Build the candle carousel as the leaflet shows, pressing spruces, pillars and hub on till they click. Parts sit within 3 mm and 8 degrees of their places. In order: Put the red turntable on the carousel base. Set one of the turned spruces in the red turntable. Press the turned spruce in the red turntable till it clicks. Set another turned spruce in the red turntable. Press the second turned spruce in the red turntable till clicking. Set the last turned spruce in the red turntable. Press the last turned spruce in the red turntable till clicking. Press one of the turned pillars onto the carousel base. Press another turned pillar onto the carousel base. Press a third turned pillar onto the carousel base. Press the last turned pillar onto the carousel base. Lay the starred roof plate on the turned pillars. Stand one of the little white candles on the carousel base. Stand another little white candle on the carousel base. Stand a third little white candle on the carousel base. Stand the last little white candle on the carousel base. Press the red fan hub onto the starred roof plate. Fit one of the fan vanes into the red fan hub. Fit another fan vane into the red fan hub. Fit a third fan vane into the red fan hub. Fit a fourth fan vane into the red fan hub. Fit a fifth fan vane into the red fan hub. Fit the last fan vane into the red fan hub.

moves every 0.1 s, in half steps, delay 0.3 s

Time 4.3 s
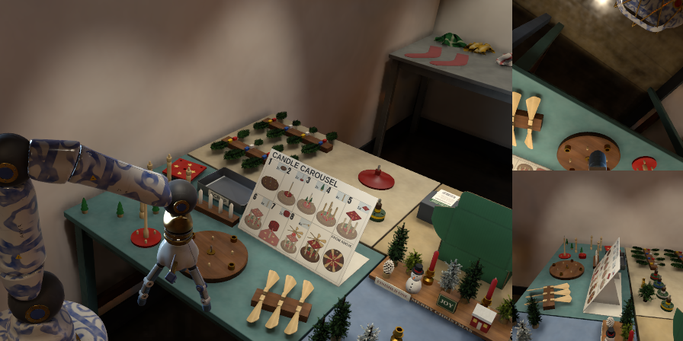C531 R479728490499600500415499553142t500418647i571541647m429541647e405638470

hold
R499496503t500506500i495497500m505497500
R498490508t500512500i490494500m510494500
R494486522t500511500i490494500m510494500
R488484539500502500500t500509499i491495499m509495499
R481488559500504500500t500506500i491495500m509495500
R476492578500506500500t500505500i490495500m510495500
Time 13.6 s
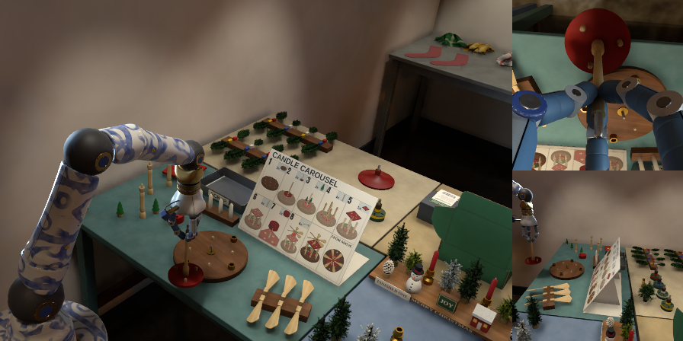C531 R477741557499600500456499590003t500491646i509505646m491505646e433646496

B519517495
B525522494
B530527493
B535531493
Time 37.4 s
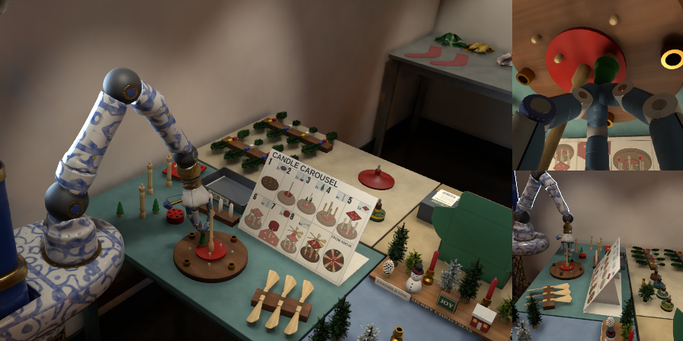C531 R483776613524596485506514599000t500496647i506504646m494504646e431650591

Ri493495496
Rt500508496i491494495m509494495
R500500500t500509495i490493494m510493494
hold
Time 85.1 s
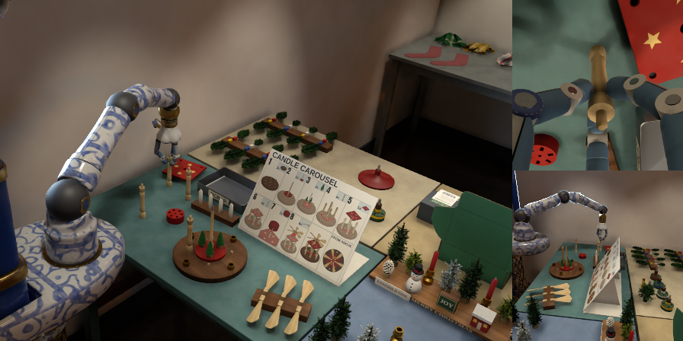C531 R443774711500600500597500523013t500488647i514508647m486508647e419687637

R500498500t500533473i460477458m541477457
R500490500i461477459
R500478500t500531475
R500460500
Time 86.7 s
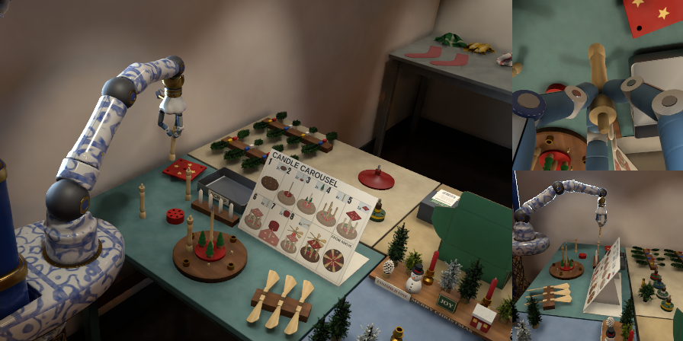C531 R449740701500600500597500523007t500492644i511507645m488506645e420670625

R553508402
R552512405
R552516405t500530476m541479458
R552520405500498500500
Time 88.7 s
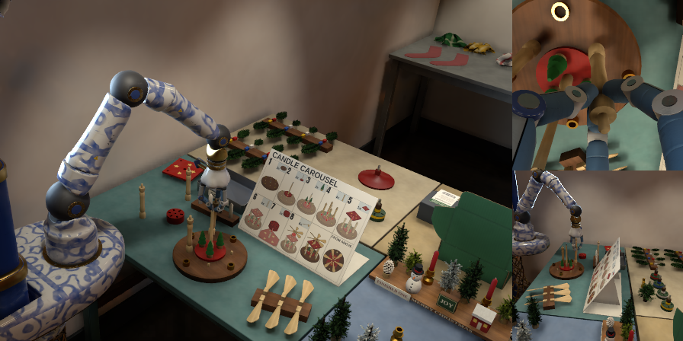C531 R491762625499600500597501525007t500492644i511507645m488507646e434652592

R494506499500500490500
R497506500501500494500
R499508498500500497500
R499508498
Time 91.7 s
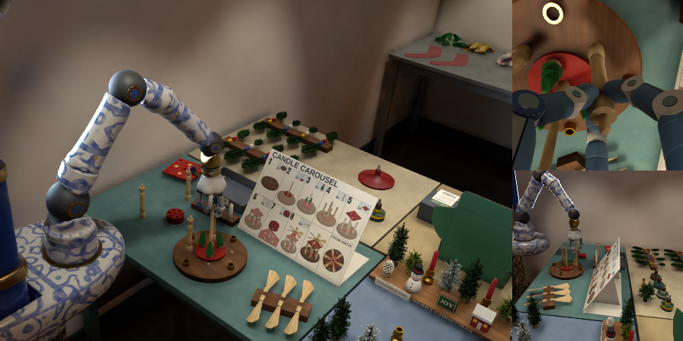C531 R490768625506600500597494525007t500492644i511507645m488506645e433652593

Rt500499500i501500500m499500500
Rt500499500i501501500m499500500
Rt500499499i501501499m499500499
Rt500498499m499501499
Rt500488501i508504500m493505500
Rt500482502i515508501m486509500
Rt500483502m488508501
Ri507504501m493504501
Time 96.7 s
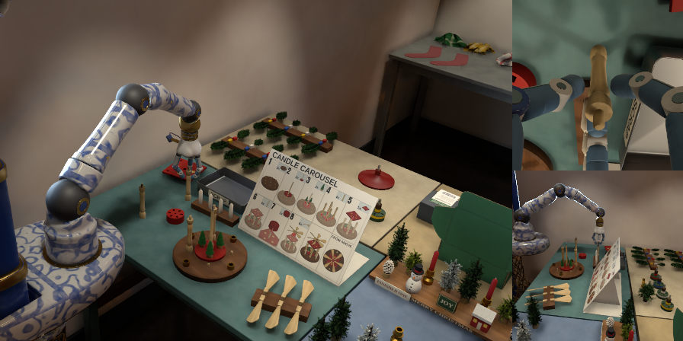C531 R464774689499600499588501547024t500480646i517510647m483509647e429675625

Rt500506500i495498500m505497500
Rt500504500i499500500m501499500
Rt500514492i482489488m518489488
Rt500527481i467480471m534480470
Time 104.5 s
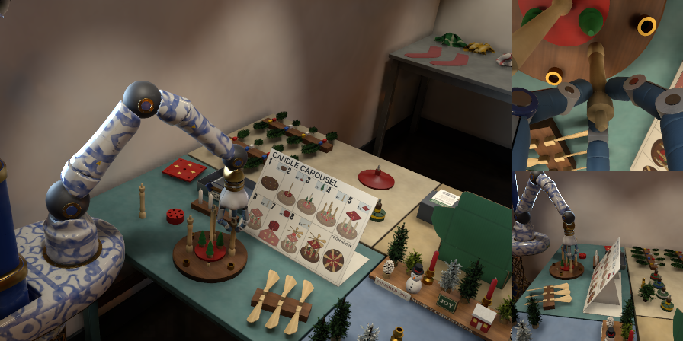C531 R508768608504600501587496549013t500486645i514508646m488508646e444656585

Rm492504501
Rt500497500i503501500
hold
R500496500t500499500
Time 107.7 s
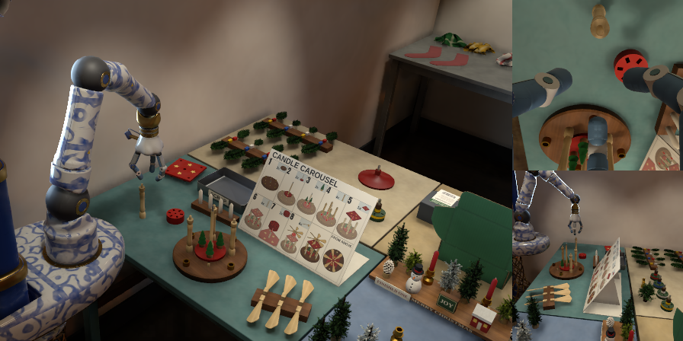C531 R436753651501600499588500547048t500468647i528516646m472516647e411643589

R491516504
R497508502
hold
R500500500
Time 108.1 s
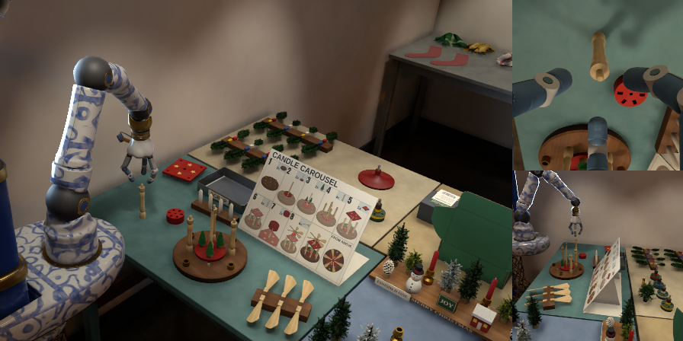C531 R428759656500600499588500548048t500468647i528516646m472516647e411645594

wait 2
R500512500498502501500t500505500i496498500m505497500
R500526500
R501540502t500505500i496498500m505497500
R503548500t500505500i496498500m505497500
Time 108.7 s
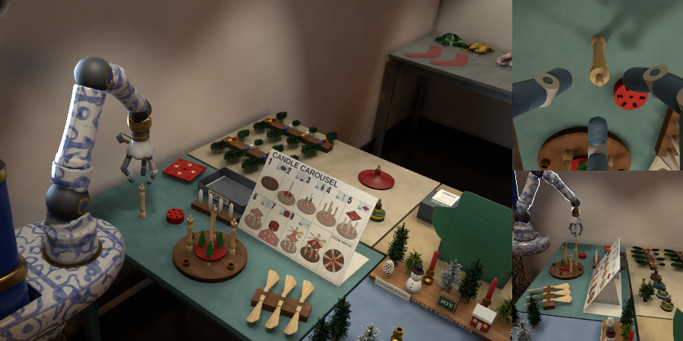C531 R428760656500600500588500547047t500469647i528515646m472516647e411646595

R503542500t500505500i496498500m505497500
R500532500t500505500i496498500m505497500
R499522498t500505500i496498500m505497499
R500514500t500505500i496498500m505497499
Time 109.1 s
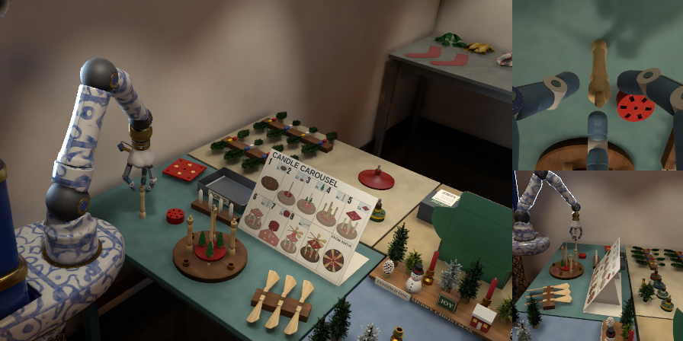C531 R428769656499600499588501547034t500476647i523513646m479512647e413648600

Rt500505500i496498500m505497500
Rt500505500i496498500
Rt500505500i496498500m504498500
Rt500505500i496497500m505497500
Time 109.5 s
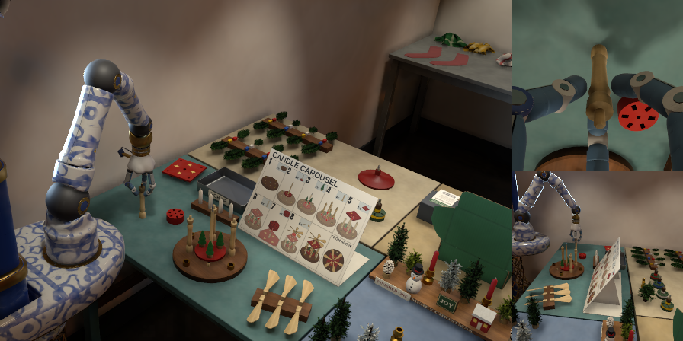C531 R428774656499600499588501547023t500481647i519511647m484509646e414650603

Rt500505500i496497500m505497500
Rt500507496i491495495m509494494
Rt500521486i473485480m526485479
Rt500532475i461478462m538478460
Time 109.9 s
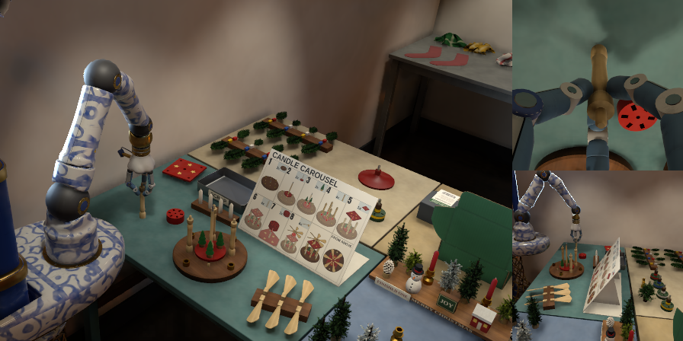C531 R428774656499600499588501547013t500487647i515509647m488507647e414650603

Rt500534473i460477458m540478456
Rm539478457
R500492500t500532475m539478458
R502480499
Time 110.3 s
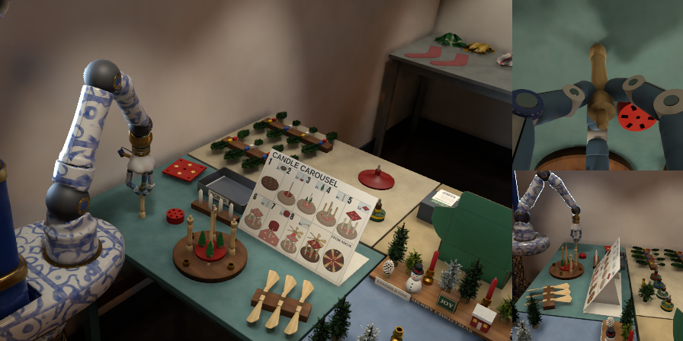C531 R428774656499600499588501547008t500490645i512508646m490505646e414650604

R509466491500502500500i461476458m539479458
R516454481
R531440468500504500500
R543434454500508500500
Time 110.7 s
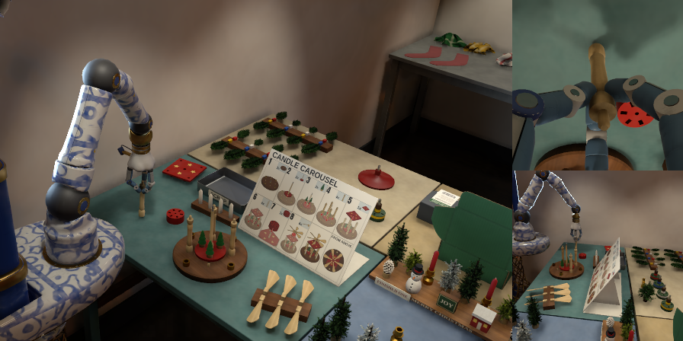C531 R428771656499600499588501547007t500490645i512508646m490504645e414649602

R553434444498510501500
R558434440497512500500
R560436439499514498500t500531475m540480458
R560440436500514500500
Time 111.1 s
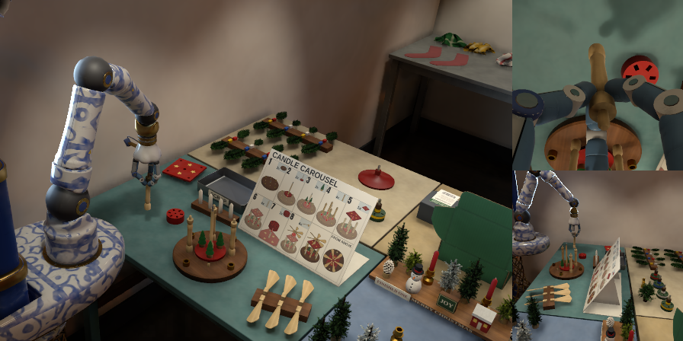C531 R436757648499600500590501543007t500490645i512508646m490504645e412644591

R563442434498512501500
R563444434497512500500
R565446433499514498500
R567450432499514498500
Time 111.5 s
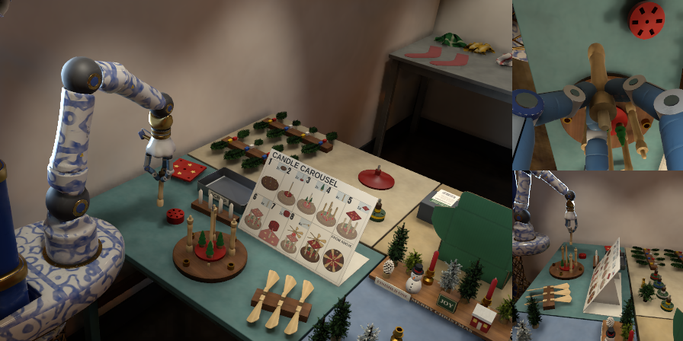C531 R449744634499600500594501533007t500491644i512508646m490505645e408640578

R570454429497514500500
R569460428497512500500
R569466428498512501500
R570470427500514500500
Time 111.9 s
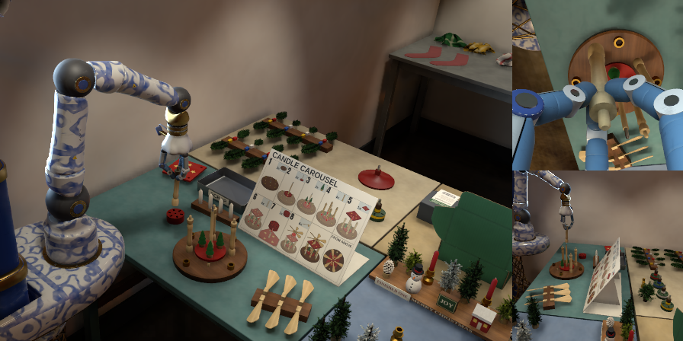C531 R464732619499600500597501524007t500491644i512508646m490505645e406639571

R570484429499514498500t500531476m540481458
R563498434499512498500
R552516445499510498500
R538534457499508498500
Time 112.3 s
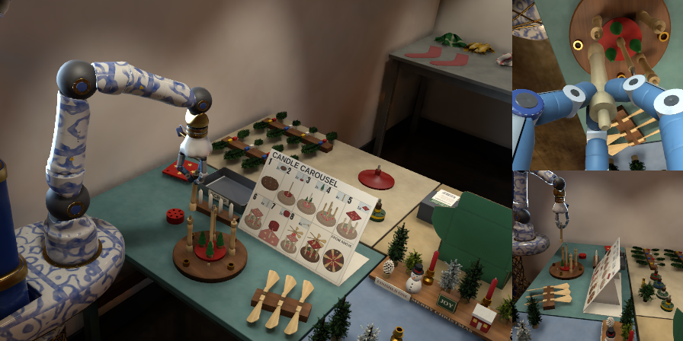C531 R479725604499600500599501514007t500491644i512508646m490505645e408639569

R526554471499508498500
R517572483497510500500i460475457
R507588493499510498500
R502596499500508500500
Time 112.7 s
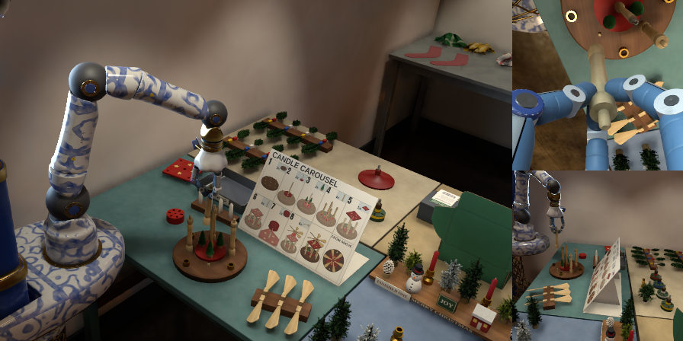C531 R489729593499600500600501507007t500491644i513508646m491505645e415640571

R498588501500506500500
R500574500
R500554500
R500536500t500530477m541482459
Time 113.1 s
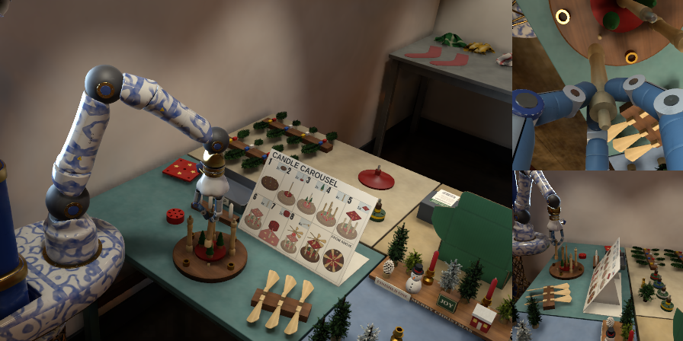C531 R491747591498600499600502500007t500491644i513508646m491505645e423643575

R500522500
R497514500
hold
R500500500
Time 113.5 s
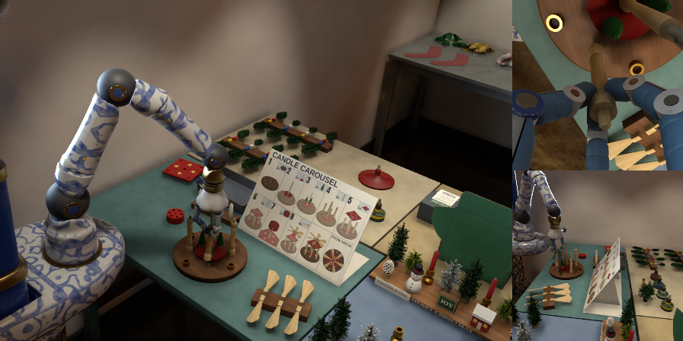C531 R491760591498600499600502499007t500491644i513508646m491505645e429646579

hold
hold
R500504500504500495500i458479457m538480460
R499508498506500491500
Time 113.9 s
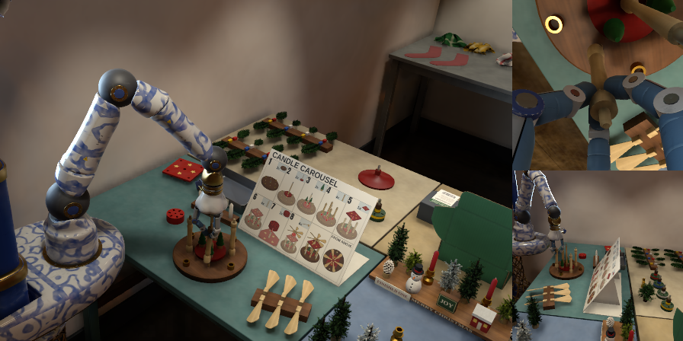C531 R491762591499600499600501499007t500491644i514506646m492506645e430646579

R498506497504500492500
R499506498504500495500t501529478i455481456m535478461
R497508500
R500508500
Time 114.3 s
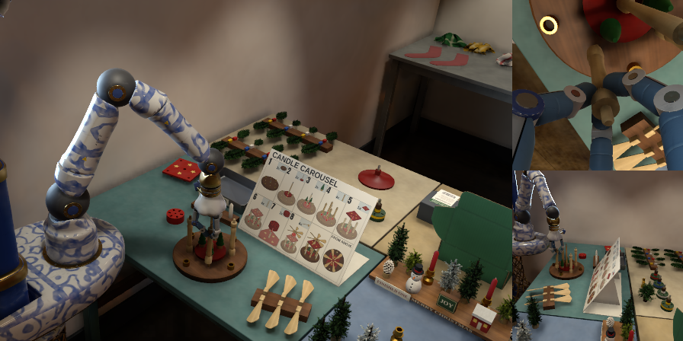C531 R491763590502600502600498499007t500491644i516504646m495508645e429646578

R500508500t501529478i454482455m535477461
R500510500
R500510500t501529478i454483455m534476461
R500510500t501529478
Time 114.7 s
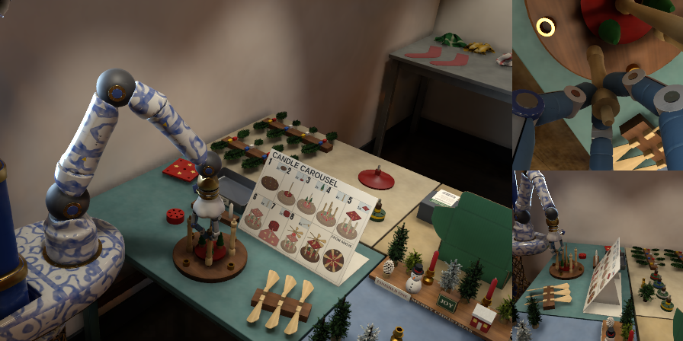C531 R490765590504600503600496499007t500491644i516504646m495508645e429646578

R500508500t502529478
R500506500t502529479i454483455
Rt502529479
Rt502528479i454484455m534476461
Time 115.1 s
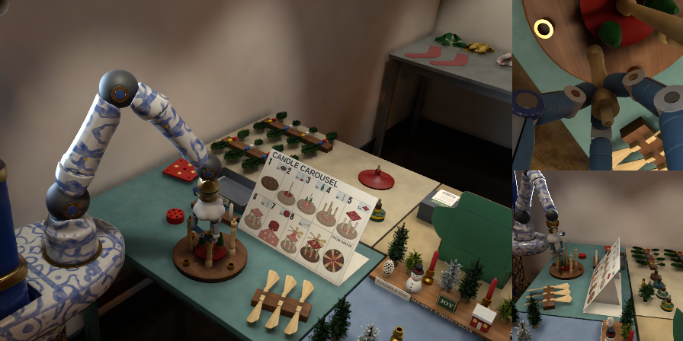C531 R490767590504600503600496499007t500491644i516505646m494508645e431646578

Rt502528479
Rt502528479i453484454m534475461
Rt502528479
R500506500t502528479
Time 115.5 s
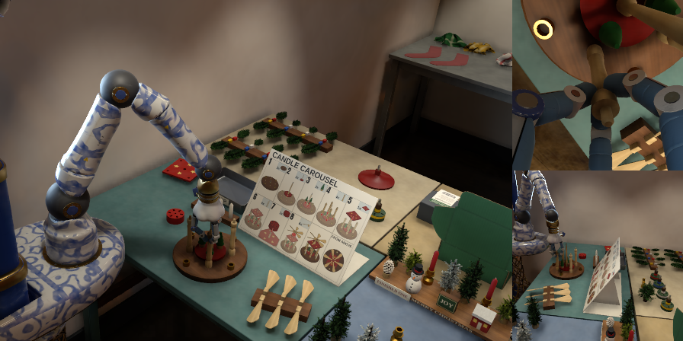C531 R490768590504600503600496499007t500491644i516505646m494507645e431647579

R500512500t502528479i456481454m537477460
R500518500500500500500t502528479i456479453
R500524500t502528480i457479455m539478460
R498528501t500531476i461475460m539478459
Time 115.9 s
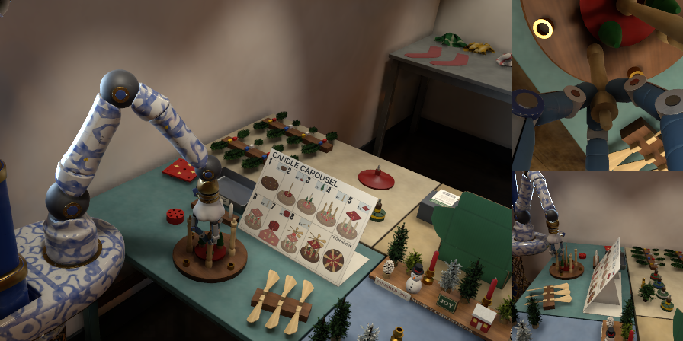C531 R491768590505600503600495499007t500491644i512509645m490505645e431647579

R500532500
R500534500
R500532500
R500524500
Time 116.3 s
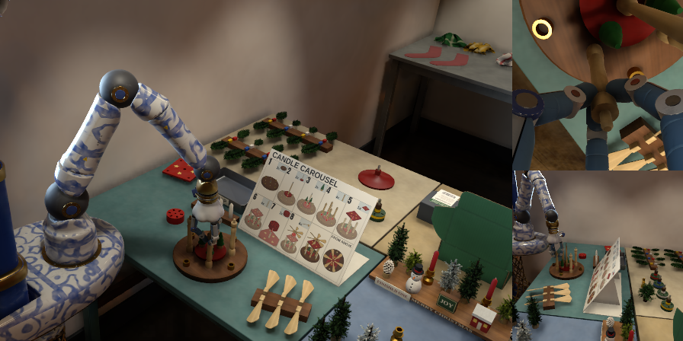C531 R490768590506600503600494499007t500491644i513509645m491505645e431647579

R500514500
R500508500
R500502500
R500500500
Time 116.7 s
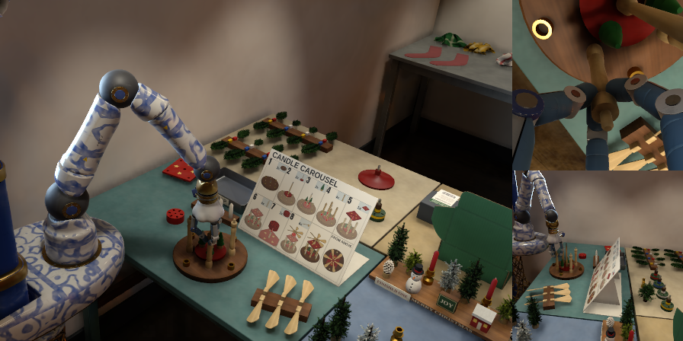C531 R490768590506600503600494499007t500492644i513509645m491505645e431647579

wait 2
R500506500
R500512500
R500520500
R500528500
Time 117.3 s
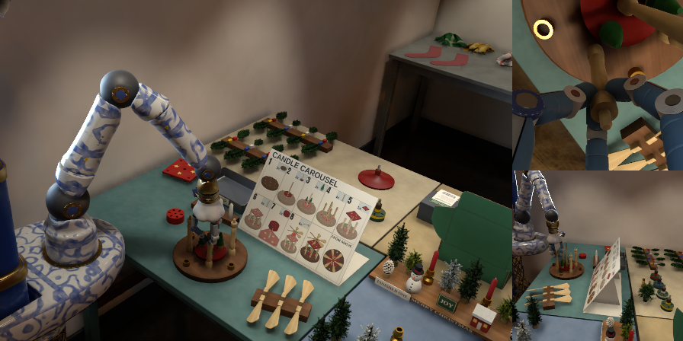C531 R490768590505600503600495499007t500491644i513508645m491505645e431647579

R500534500
R500540500
hold
R501538502
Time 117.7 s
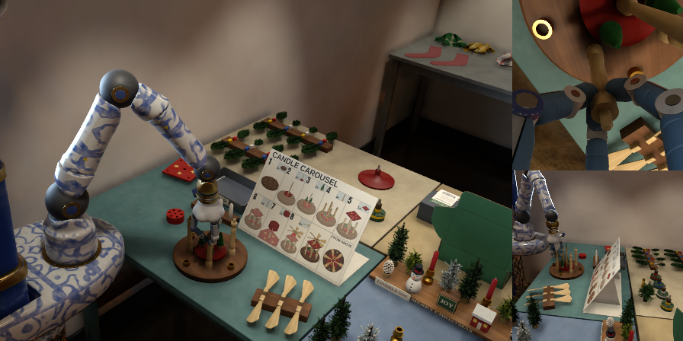C531 R490768590506600503600494499007t500491644i513508645m491505645e431647579

R501528502
R500518500
R500508500
R500502500
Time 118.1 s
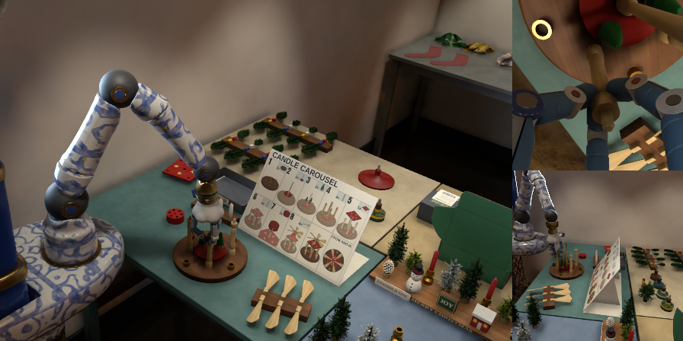C531 R490768590506600504600494499007t500492643i513509645m491505645e431647579

R500502500
hold
R500502500
hold
